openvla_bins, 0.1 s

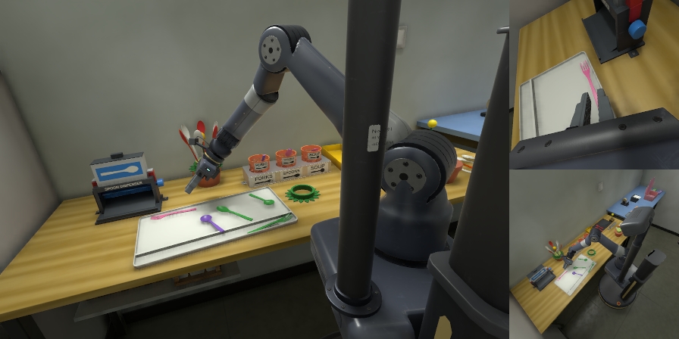R -220 64 879, -62 77 16, -15 -32 94, 14. Base. Camera 468, -9 -91 -39

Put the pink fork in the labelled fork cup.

121 137 127 130 116 134 33 128 128 128
